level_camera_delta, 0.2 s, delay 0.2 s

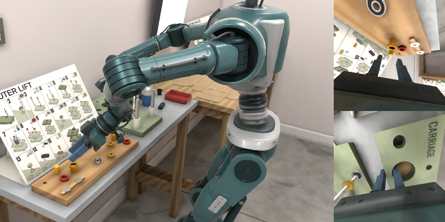R -186 666 1408, 0 100 1, -90 0 44, 20. L -254 618 951, -69 70 -17, 24 0 -97, 39. Base. Camera 687, 3 43 90, 100 -7 0

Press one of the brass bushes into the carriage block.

R500494500500500500480 L500503500
